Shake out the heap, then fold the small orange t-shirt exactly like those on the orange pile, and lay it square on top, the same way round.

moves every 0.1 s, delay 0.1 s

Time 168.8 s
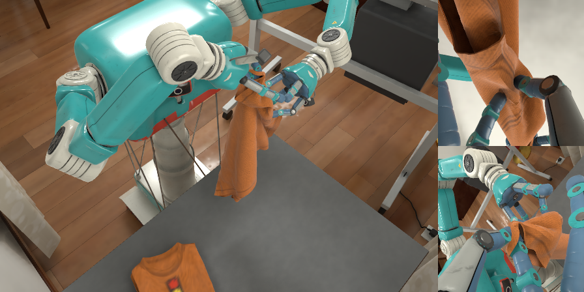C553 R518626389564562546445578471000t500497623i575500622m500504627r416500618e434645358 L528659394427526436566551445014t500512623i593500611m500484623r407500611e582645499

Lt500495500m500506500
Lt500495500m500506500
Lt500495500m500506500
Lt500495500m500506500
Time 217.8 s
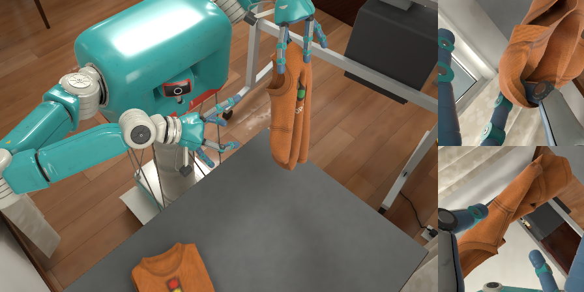C553 R507674390590537520470521593066t500460623i596500609m500539623r404500608e391659351 L546635410530582451437555554000t500508624i576500622m500496627r424500622e560616497

R513500515500510494500e533513493
R513500514500510495500e536514494
R513499514500510495500e539520494
R512500512500509495500e539526496
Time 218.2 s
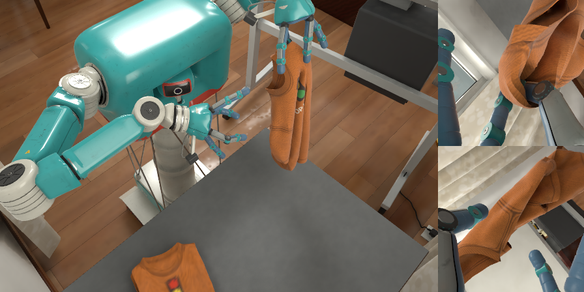C553 R513675396595530507486522597066t500460623i596500609m500539623r404500608e405665348 L546635410530582451437555554000t500508624i576500622m500496627r424500622e560616497

R510500511500507495500e536526499 Le500502500
R505499507500504497500e522517501
R501498503
hold
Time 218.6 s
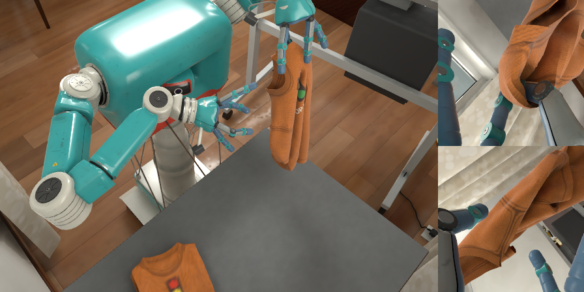C553 R517675400597524497497522597066t500460623i596500609m500539623r404500608e419674347 L546635410529582451436555554000t500508624i576500622m500496627r424500622e559617497

hold
hold
hold
hold
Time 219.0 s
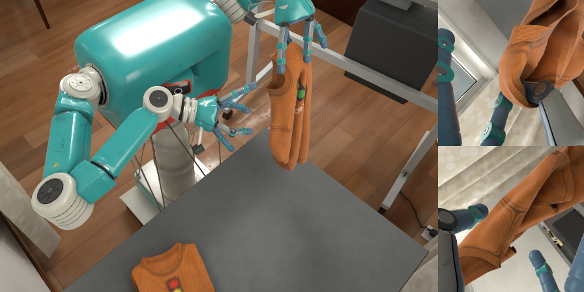C553 R517675400597524497498522597066t500460623i596500609m500539623r404500608e419674347 L546635410530582451437555554000t500508624i576500622m500496627r424500622e560617497

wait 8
Rt500501500m500499500
R503499501t500505500m500495500
R507500501e509509501
R510500502t500505500m500495500e514514502
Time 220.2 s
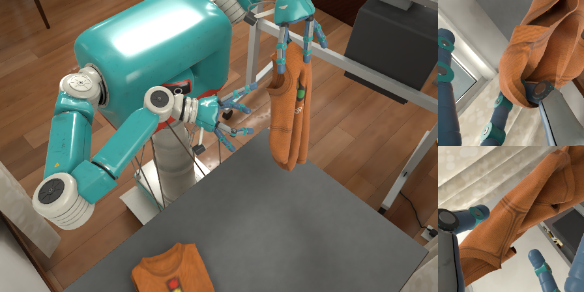C553 R518675400597524497498522597061t500463623i596500609m500537623r404500608e420674347 L546635410530582451437555554000t500508624i576500622m500496627r424500622e560617497

R511500502m500495499e514513502
R512500501t500515496i498500502m500479494r503500503e513508503
R512500501t500506499i500500501m500492499r501500501e512505503
R513500502t500498501i501500500m500504502r499500500e512502503
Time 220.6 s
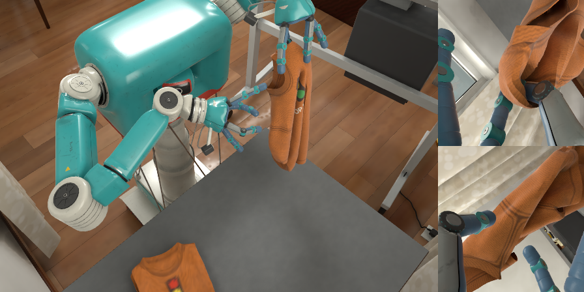C553 R523676400597524497498522597038t500473621i595500609m500524621r404500609e425679348 L546635410530582451437555554000t500508624i576500622m500496627r424500622e560617497

R513501502t500493502m500510503r499500499e511501503
R513500502
R512500502
R511500502r498500498
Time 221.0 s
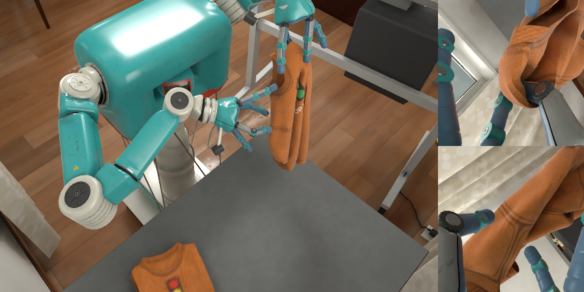C553 R529677401597524497497522597051t500468623i596500609m500532623r405500610e430680349 L546635410530582451437555554000t500508624i576500622m500496627r424500622e560616497

R511500502
R510500501
R508500501
R505499501
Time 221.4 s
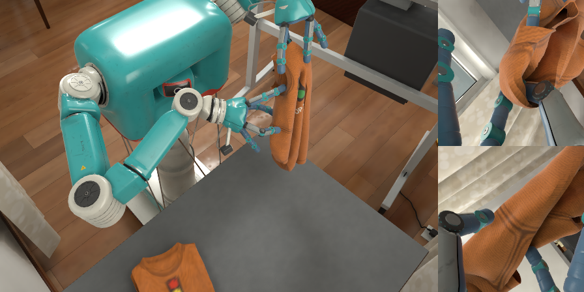C553 R534677401597524497497523597051t500468623i596500609m500532623r405500610e434681350 L546635410530582451437555554000t500508624i576500622m500496627r424500622e560616497

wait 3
R499499501
hold
R498499501
hold
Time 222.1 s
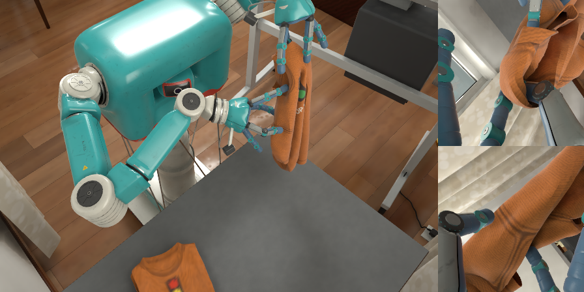C553 R535678401597524497498523597051t500468623i596500609m500532623r405500610e436681351 L546635410530582451437555554000t500508624i576500622m500496627r424500622e560616497

hold
hold
hold
hold
R500499500501500500500
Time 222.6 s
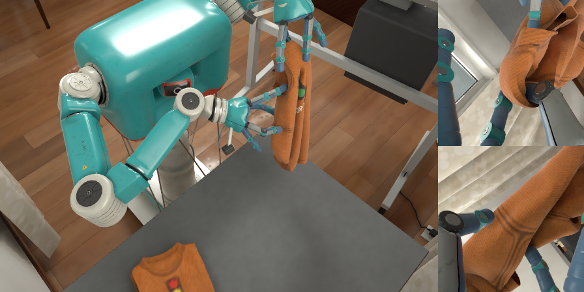C553 R535677402597524497498523597051t500468623i596500609m500532623r405500610e435682351 L545635410530582451437555554000t500507624i576500622m500495627r424500622e559616497

hold
hold
hold
hold
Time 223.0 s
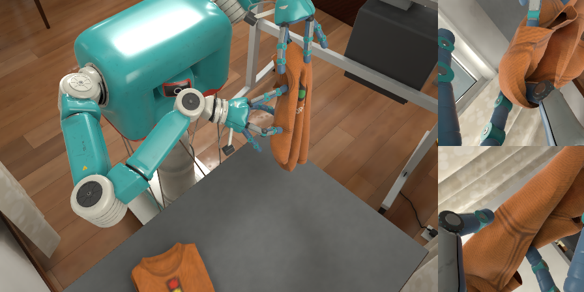C553 R535678401597524497498522598052t500468623i596500609m500532623r405500610e435682351 L546635410530582451437555554000t500507624i576500622m500495627r424500622e560616497

hold
hold
hold
hold
hold
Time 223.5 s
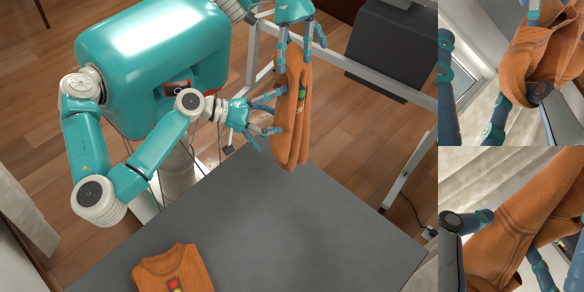C553 R535678401597524497498522598052t500468623i596500609m500532623r405500610e435682351 L546635410530582451437555554000t500507624i576500622m500495627r424500622e560616497

hold
hold
hold
hold
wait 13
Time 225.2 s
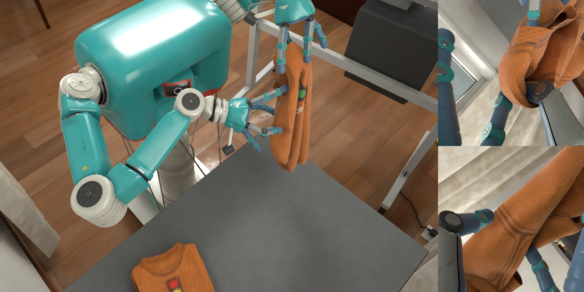C553 R535678401597524497498522598052t500468623i596500609m500532623r405500610e435682351 L546635410530582451437555554000t500507624i576500622m500495627r424500622e560616497

hold
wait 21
R500499501500500497500
R501499501499500495500
R501500501499500493500
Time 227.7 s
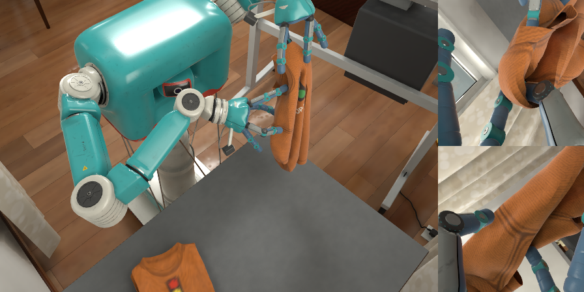C553 R535678401597522497498522598052t500468623i596500609m500532623r405500610e435683351 L546635410530582451437555554000t500507624i576500622m500495627r424500622e560616497

R502500501500500492500e501523503
R502500501500500492500e502536506
R502499503500500492500e506549513
R503498507499499492500e516579533
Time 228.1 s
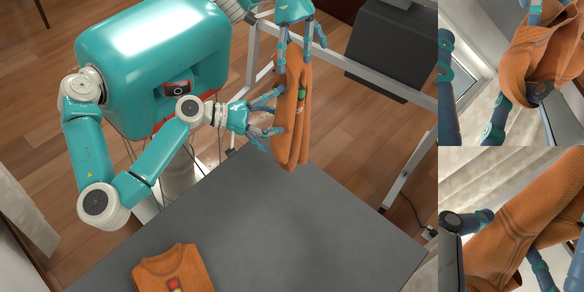C553 R536678402599512497500523597052t500468623i596500609m500532623r405500610e436693352 L546635410530582451437555554000t500507624i576500622m500495627r424500622e560616497

R502499501499500494500e519597555
R500500494500502497500e511567546
R498499495e502524519
Re499505503
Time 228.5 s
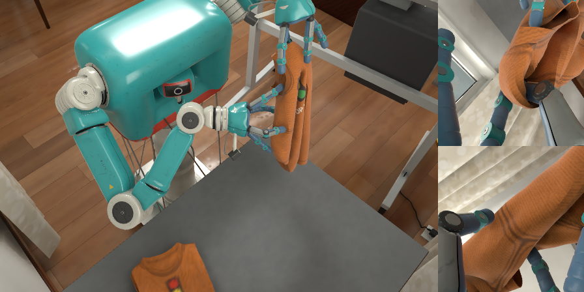C553 R537678402600504497502523597052t500468623i596500609m500532623r405500610e442724369 L546635410530582451437555554000t500507624i576500622m500495627r424500622e560616497

hold
hold
hold
hold
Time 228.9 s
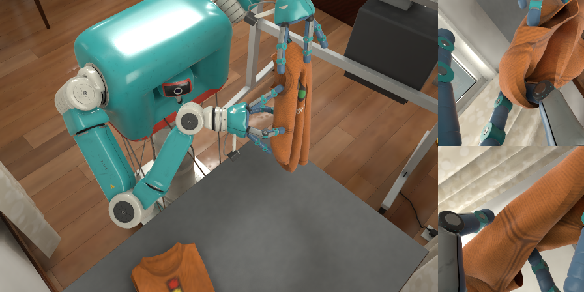C553 R537678401600504497503523597052t500468623i596500609m500532623r405500610e442725370 L546635410530582451437555554000t500507624i576500622m500495627r424500622e560616497

hold
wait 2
Rt500505500m500495500r498500498
hold
Rt500505500m500495500
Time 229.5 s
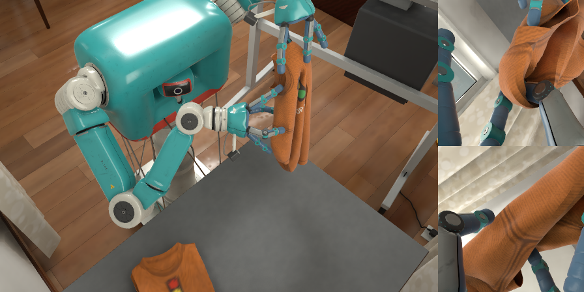C553 R537678401600504497502523597050t500469623i596500609m500532623r405500610e442725370 L546635410530582451437555554000t500507624i576500622m500495627r424500622e560616497

Rt500505500m500495500
Rt500505500m500495500r498500498
Rt500505500m500495500
Rt500505500m500495500
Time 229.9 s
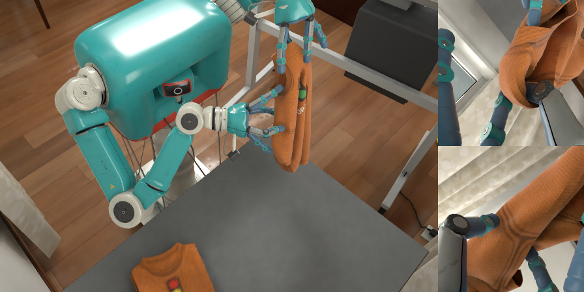C553 R537678401600504497502523597036t500476623i596500609m500525623r406500610e442725370 L546635410530582451437555554000t500507624i576500622m500495627r424500622e560616497

Rt500505500m500495500
Rt500505500m500495500
Rt500505500m500495500
Rt500505500m500495500
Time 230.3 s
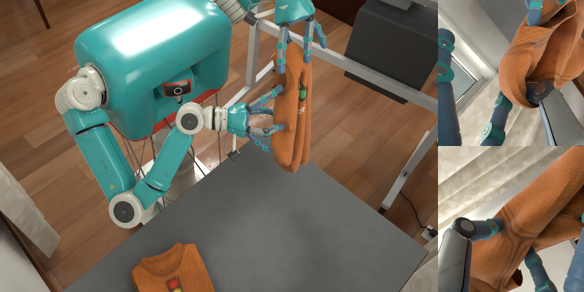C553 R537678401600504497502523597025t500482623i596500609m500520623r406500611e442725370 L546635410530582451437555554000t500507624i576500622m500495627r424500622e560616497

Rt500505500m500494500
Rt500505500m500494500
Rt500505500m500494500
Rt500505500m500494500
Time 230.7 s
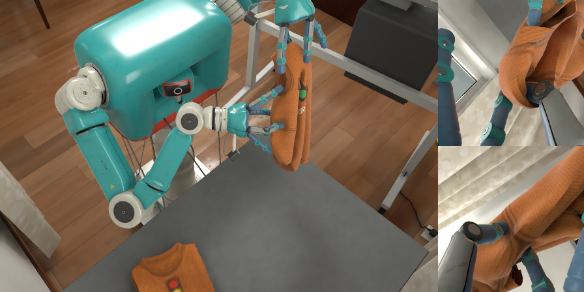C553 R537678401600504497502523597013t500488623i596500609m500514624r406500611e442725370 L546635410530582451437555554000t500507624i576500622m500495627r424500622e560616497

Rt500505500m500494499
Rt500505500m500493499
Rt500505500m500494499
Rt500506499m500492501
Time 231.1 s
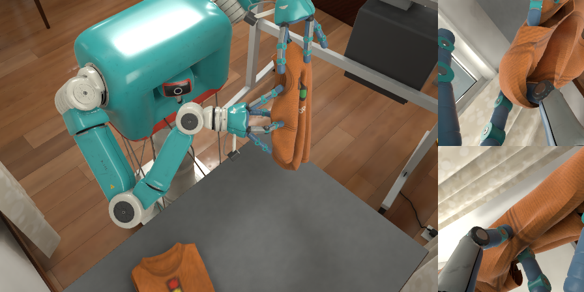C553 R537678401600504497503523597002t500493624i596500609m500509624r406500611e442725370 L546635410530582451437555554000t500507624i576500622m500495627r424500622e560616497

Rt500507499m500490500
Rt500506497m500488497
Rt500520487i497500502m500468479r500500499
Rt500531475i495500504m500453459r502500502
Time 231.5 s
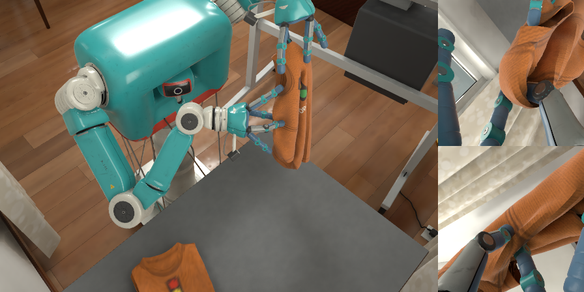C553 R537678401600504497502523597000t500494626i596500609m500508628r406500610e442725370 L546635410530582451437555554000t500507624i576500622m500495627r424500622e560616497

Rt500536467i495500504m500448445r504500504
Ri495500504r505500504
Ri495500504r505500504
Ri494500504r505500503
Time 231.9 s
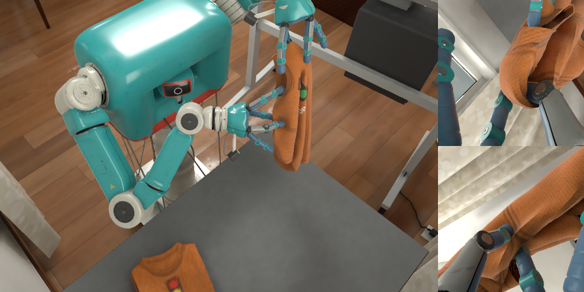C553 R537678401600504497502523597000t500494625i591500613m500506628r410500614e442725370 L546635410530582451437555554000t500507624i576500622m500495627r424500622e560616497

Ri494500504r503500502
Ri494500504r502500501
Ri494500503r504500502
Ri494500503
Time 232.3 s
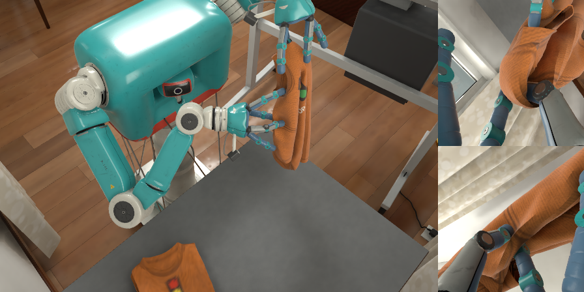C553 R537678401600504497502523597000t500494625i584500618m500506628r415500617e442725370 L546635410530582451437555554000t500507624i576500622m500495627r424500622e560616497

Ri495500503r504500502
Ri495500502r504500502
Rr505500502
Rr504500502
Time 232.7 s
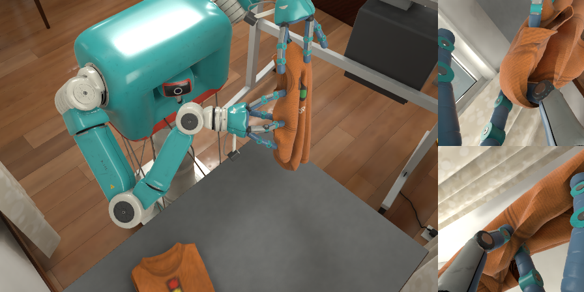C553 R537678401600504497502523597000t500494625i578500621m500506628r420500620e442725370 L546635410530582451437555554000t500507624i576500622m500495627r424500622e560616497

Rr503500502
Rr502500501
hold
hold
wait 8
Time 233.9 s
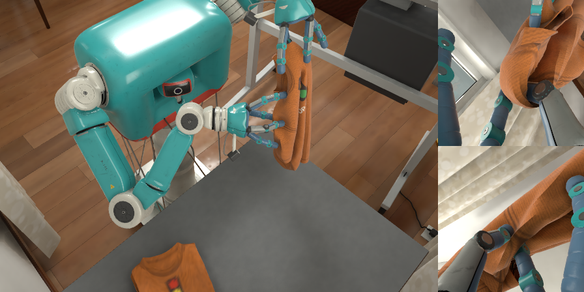C553 R537678401600504497502523597000t500494625i575500622m500506628r425500622e442725370 L546635410530582451437555554000t500507624i576500622m500495627r424500622e560616497

hold
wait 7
R497496497499500502500 L500499501
R494494493497500505500 L500500501
R492492491496500507500 L501501500
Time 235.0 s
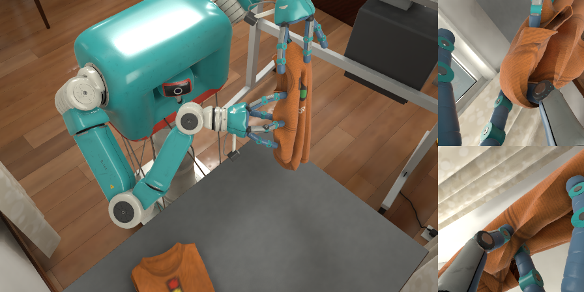C553 R536678401600505497502523597000t500494625i575500622m500506628r425500622e442724369 L546635410530582451437555554000t500507624i576500622m500495627r424500622e560616497

R491491491496500508500 L501501500500501499500
R491491491496500508500 L501501501
R491491491495500508500 L501500501
R491490490495500508500 L501500501
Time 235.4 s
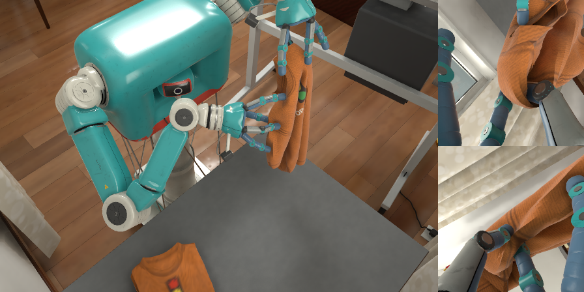C553 R533675397599516496499529596000t500495625i575500622m500506628r425500622e441716363 L547636410530582451437556555000t500507624i576500622m500495627r424500622e560617497

R491490490495500509500 L501501501
R491490491495500509500e497473487 L501501501
R491489491495501509500 L501501501
R491489490494501510500 L501501501500501499500
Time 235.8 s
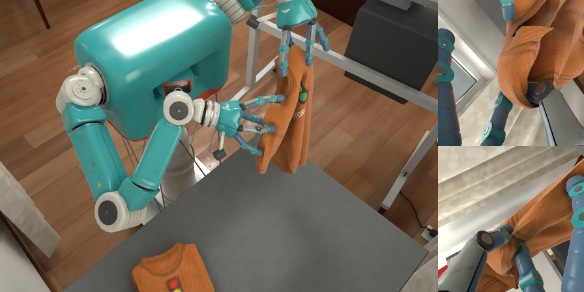C553 R529671392596528495495536593000t500495625i575500622m500506628r425500622e440705357 L547637410530582451438556555000t500507624i576500622m500495627r424500622e561617497

R491488490494500510500 L501501501
R491488491495500510500 L502501501
R492488492494500510500 L501501500501500500500
R492487492494500510500 L501501500
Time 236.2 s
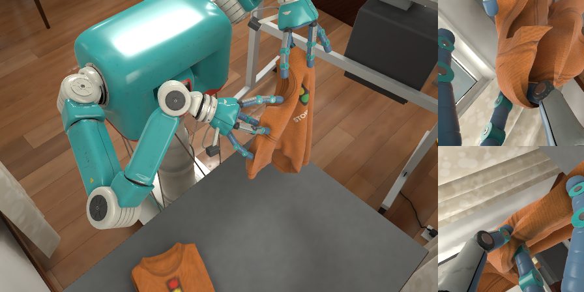C553 R525667388591542491490542590000t500495625i575500622m500506628r425500622e439694354 L548638410530582451438556555000t500507624i576500622m500495627r424500622e562618498

R492487492494500510500 L501501501
R492487492493500510500 L502501501500500499500
R492487493493500510500 L502501501
R492488493494500510500 L501501501
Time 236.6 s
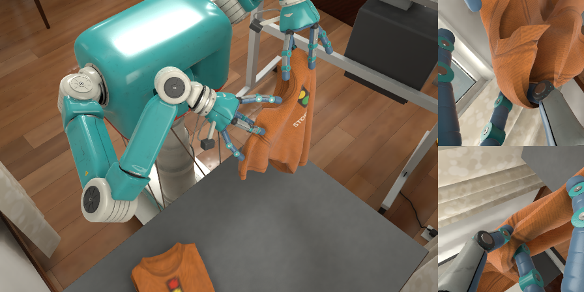C553 R522663384583554487483548586000t500495625i575500622m500506628r425500622e440683352 L549639410530582452439556556000t500507624i576500622m500495627r424500622e562618497

R492488493493500510500 L501501501500501500500
R493488494493500510500e497472500 L502501500
R494487494494500510500e492467500 L502501500
R493487494494499510500e490466501 L501501501500500499500
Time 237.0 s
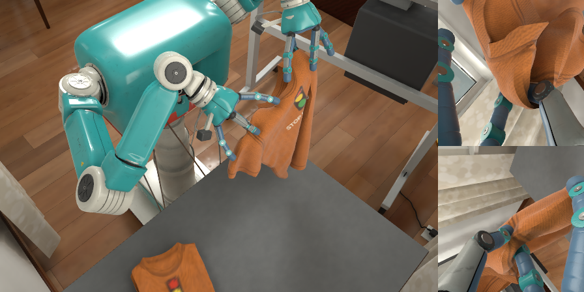C553 R518658380574564481475553581000t500495625i575500622m500506628r425500622e439672353 L550641410530582451439556557000t500507624i576500622m500495627r424500622e563619498

R493487495494499509500e490469502 L501501501
R494487495494500509500e492470504 L501501501
R494488495494500509500e494471506 L501501501
R494488496494500509500e495473507 L501501501501501499500
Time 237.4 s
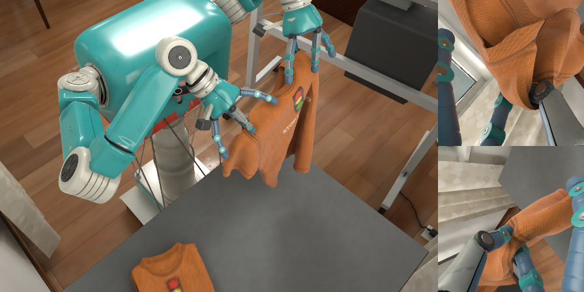C553 R516654378565572476466556576000t500495625i575500622m500506628r425500622e436657354 L551642409531582452440556557000t500507624i576500622m500495627r424500622e564620498

R495489496494500508500e495474508 L501501501
R495489496495500508500e494475508 L501500501
R495489497495500508500e495477509 L501500501
R496489497495500507500e497480509 L502501501
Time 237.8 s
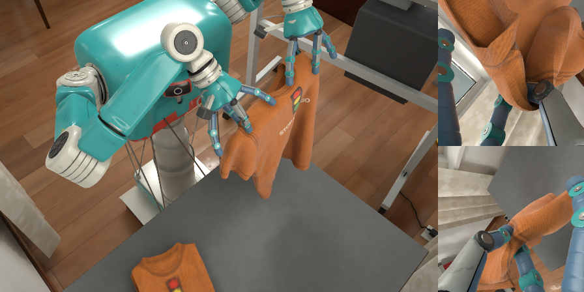C553 R513649375555578470459557571000t500495625i575500622m500506628r425500622e433646357 L552643409531582452441556558000t500507624i576500622m500495627r424500622e564620498

R496490498495499507500e499482509 L502501501
R496490498495499507500e501485508 L501500501
R496491498496500506500e501487508 L501500501
R498494500498500504500
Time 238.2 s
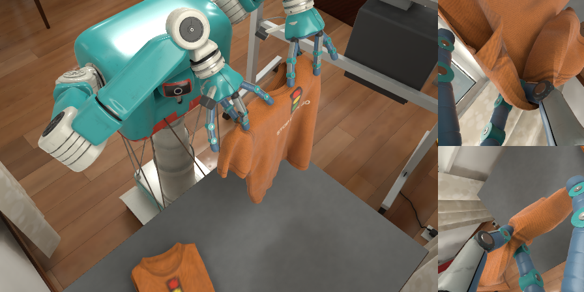C553 R512645374546581464452557567000t500495625i575500622m500506628r425500622e433638361 L552644409531582452441556558000t500507624i576500622m500495627r424500622e564620498

hold
hold
R498499500
hold
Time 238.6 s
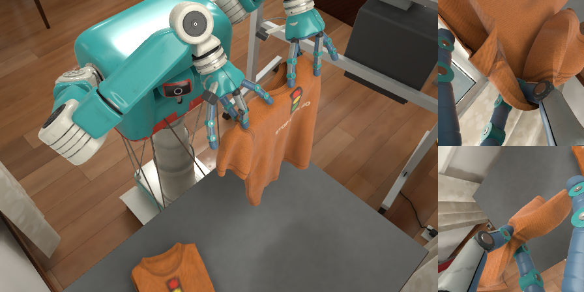C553 R512644374543582463450556566000t500495625i575500622m500506628r425500622e433636362 L553644409531582452441556558000t500507624i576500622m500495627r424500622e565621498

hold
hold
hold
hold
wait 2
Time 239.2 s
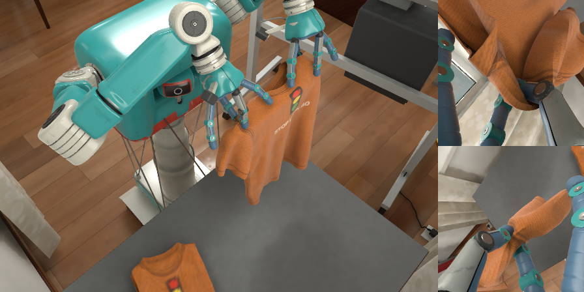C553 R511644374544582463450556566000t500495625i575500622m500506628r425500622e433636362 L553644409531582452441556558000t500507624i576500622m500495627r424500622e565621498

hold
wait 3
R499499500 L500499501501503498500
R500500500e496496501 L500499501502505496500
Re495494502 L499499501503507495500
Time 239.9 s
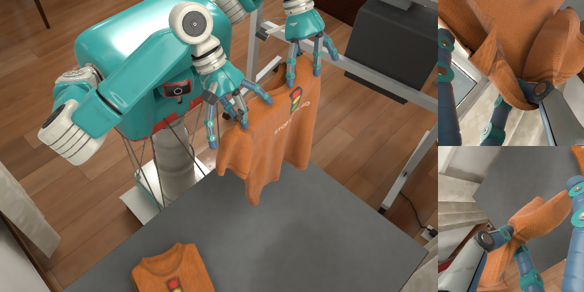C553 R512644374543582463450556566000t500495625i575500622m500506628r425500622e433636362 L553644409531582452444557560000t500507624i576500622m500495627r424500622e565621498

R499500501 L498499501503507495500
R499500501 L499499500503508495500
R500500501 L499500500503509495500
R500500501 L499500500504509495500
